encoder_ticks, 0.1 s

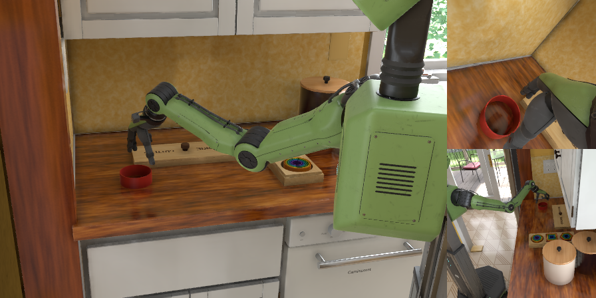R joints 48 26 63 -81 24, 664 -449 90, -2 -4 -100, 77 -64 1, 96, tips 15 -9 124, 24 103 125, 6 102 125, -10 40 66. Torso joints 750. Base. Camera 163 880 710, 18 -90 -39, -98 -20 2
2598,2343,2765,1132,2326,96,15,-9,124,24,103,125,6,102,125,-10,40,66,750,0,0,2048

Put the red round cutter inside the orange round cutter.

2598,2343,2767,1131,2327,96,15,-9,124,24,103,125,6,103,125,-10,40,65,750,0,0,2048
